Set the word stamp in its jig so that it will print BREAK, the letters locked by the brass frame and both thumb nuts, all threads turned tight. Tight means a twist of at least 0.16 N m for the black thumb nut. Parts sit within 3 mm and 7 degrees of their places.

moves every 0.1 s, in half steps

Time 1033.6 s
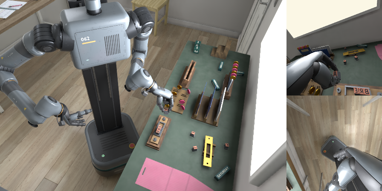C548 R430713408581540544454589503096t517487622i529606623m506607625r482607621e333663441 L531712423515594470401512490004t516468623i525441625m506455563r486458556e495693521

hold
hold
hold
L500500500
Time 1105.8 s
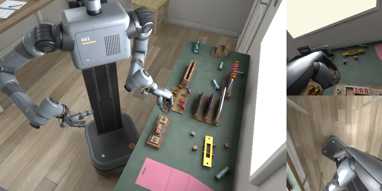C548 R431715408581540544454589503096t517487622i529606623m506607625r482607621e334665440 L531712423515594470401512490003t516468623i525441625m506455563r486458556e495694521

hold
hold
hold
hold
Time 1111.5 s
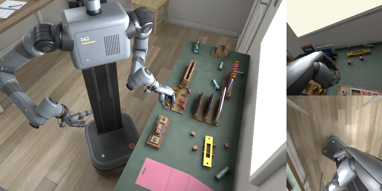C548 R431715408581540543455589503096t517487622i529606623m506607625r482607621e333665441 L534712427517594471402513485003t516468623i525441625m506455563r486458556e496692524

B500500498
B500500488
B500500471
R498500500 B500500454
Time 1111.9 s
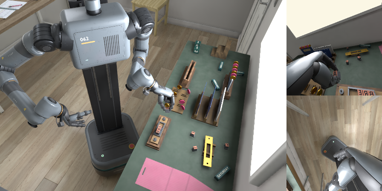C548 R428715408582540540455589505096t517487622i529606623m506607625r482607621e332665445 L532712424516594470401513488003t516468623i525441625m506455563r486458556e497692522

L498498498 B500500447
B500500453
B500500469
B500500488
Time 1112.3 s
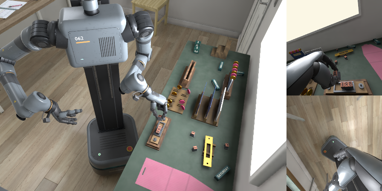C548 R417715411587540529456589511096t517487622i529606623m506607625r482607621e327664460 L522711412512594469401513502003t516468623i525441625m506455563r486458556e502692514

R504500499 L502502502
hold
hold
hold
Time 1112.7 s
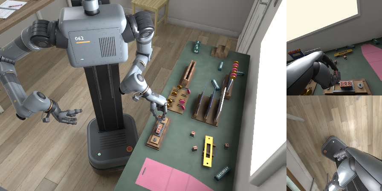C548 R417715411587540528456589511096t517487622i529606623m506607625r482607621e327665460 L522712412511594469401513502003t516468623i525441625m506455563r486458556e502692514

hold
hold
L494498491500504502500
L484496483502506502500
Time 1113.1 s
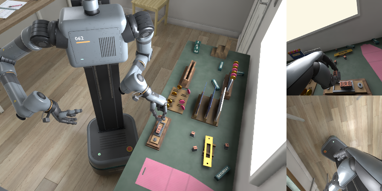C548 R417715411587540529456589511096t517487622i529606623m506607625r482607621e327665460 L522712411511594469401512503003t516468623i525441625m506455563r486458556e502692513

L479500478500508500500
L481502480498508500500
L491502488
hold
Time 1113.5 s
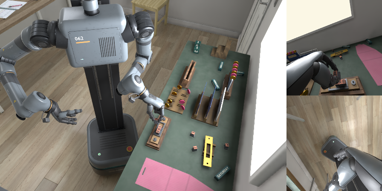C548 R417715411587540529456589511096t517487622i529606623m506607625r482607621e327665460 L518712407509594468401512508003t516468623i525441625m506455563r486458556e502694510

L500500500
hold
B500500501
B500500511
B500500529
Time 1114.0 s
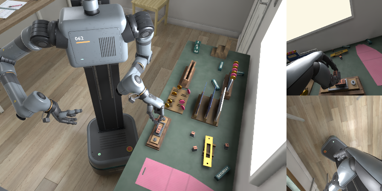C548 R418715411587540529456589511096t517487622i529606623m506607625r482607621e328665459 L518712408509594468401512507003t516468623i525441625m506455563r486458556e501694511

R502500500 L502500502 B500500546
B500500553
B500500547
B500500532
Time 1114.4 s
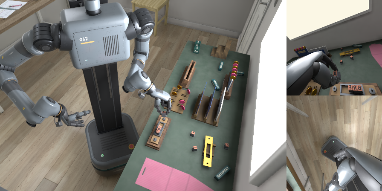C548 R429715408582540542455589504096t517487622i529606623m506607625r482607621e332665443 L529712420514594470401512493003t516468623i525441625m506455563r486458556e497694519

hold
hold
L498500498
hold
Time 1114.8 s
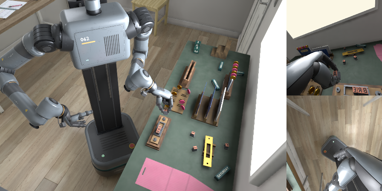C548 R430715408581540543455589503096t517487622i529606623m506607625r482607621e333665441 L530712422514594470401512491003t516468623i525441625m506455563r486458556e496694520

hold
hold
hold
L500500502
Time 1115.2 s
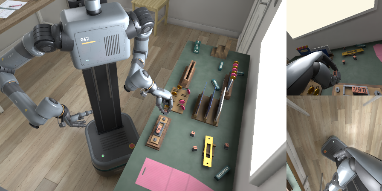C548 R430715408581540543455589503096t517487622i529606623m506607625r482607621e333665441 L530712422514594470401512491003t516468623i525441625m506455563r486458556e496694520

L507498511500496500500
L513496520502494500500
L516498525502492500500
L516502525500492500500
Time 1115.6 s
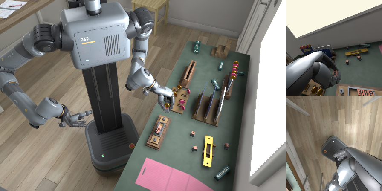C548 R430715408581540543455589503096t517487622i529606623m506607625r482607621e333665441 L533712426516595471402512486003t516468623i525441625m506455563r486458556e496693522

L509502514
hold
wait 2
B500500495
B500500480
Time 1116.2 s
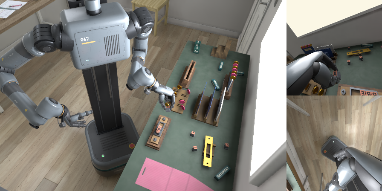C548 R430715408581540543455589503096t517487622i529606623m506607625r482607621e333665441 L533712427516594471402512485003t516468623i525441625m506455563r486458556e495692524

B500500462
R498500500 L498500498500500498500 B500500449
R496500501 B500500449
Lt505484495 B500500459
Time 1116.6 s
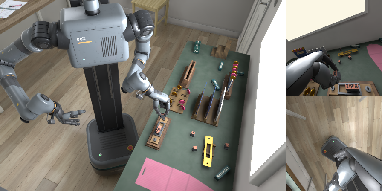C548 R420715410586540532455589509096t517487622i529606623m506607625r482607621e328665456 L525712415513594469401513499003t516468623i525441625m506455563r486458556e500692516

B500500478
R504500499 L502500502
hold
hold
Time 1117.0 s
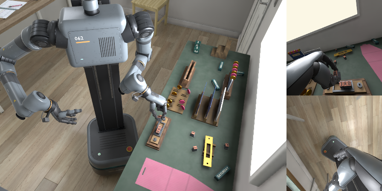C548 R417715411587540528456589511096t517487622i529606623m506607625r482607621e327665461 L522712412511594469401513503003t517468623i525441625m506455563r486458556e501692514

L500500500
hold
hold
L500500498
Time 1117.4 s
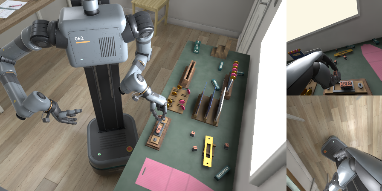C548 R417715411587540528456589511096t517487622i529606623m506607625r482607621e327665460 L522712412511594469401513502003t517468623i525441625m506455563r486458556e501692514

L492498492500504502500
L484496483500506502500
L481498480500506500500
L483502479500508500500
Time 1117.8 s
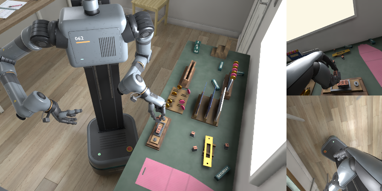C548 R417715411587540528456589511096t517487622i529606623m506607625r482607621e327665460 L519711409510594468401512506003t517468623i525441625m506455563r486458556e501693511

L489504488
hold
L500500500498500500500
hold
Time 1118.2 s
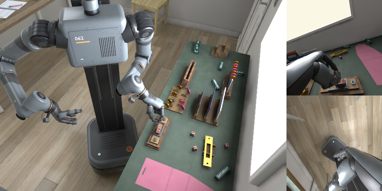C548 R417715411587540528456589511096t517487622i529606623m506607625r482607621e327665460 L518712407509594468401512508003t517468623i525441625m506455563r486458556e501694510

hold
Lt503484495 B500500502
B500500512
B500500529
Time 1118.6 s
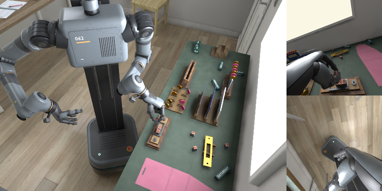C548 R419715410587540530456589510096t517487622i529606623m506607625r482607621e328665459 L519712409509594468401512506003t517468623i525441625m506455563r486458556e501694511

R502500500 L502500502 B500500546
B500500553
L502500502 B500500547
B500500531
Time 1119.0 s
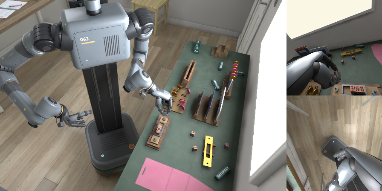C548 R430715408581540543455589503096t517487622i529606623m506607625r482607621e333665443 L530712421514594470401512491003t517468623i525441625m506455563r486458556e496694520

B500500512
R496500501 L498498498
hold
hold
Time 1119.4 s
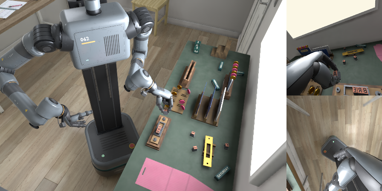C548 R430715408581540543455589503096t517487622i529606623m506607625r482607621e333665441 L530712422514594470401512491003t517468623i525441625m506455563r486458556e496694521

hold
hold
hold
L506498509500496500500
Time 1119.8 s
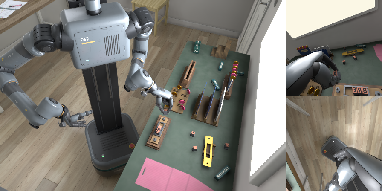C548 R430715408581540543455589503096t517487622i529606623m506607625r482607621e333665441 L530712422514594470401512490003t517468623i525441625m506455563r486458556e496694520

L513496520502494500500
L516500525502492500500
L514504525500492498500
L507502515
